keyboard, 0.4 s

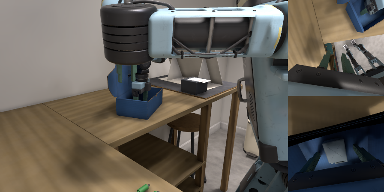R -15 341 954, -1 100 0, 35 0 94, 106. L -58 152 691, -2 100 0, 93 2 37, 34. Base. Camera 359, 0 30 96, 100 0 0

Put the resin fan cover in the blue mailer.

R> r11
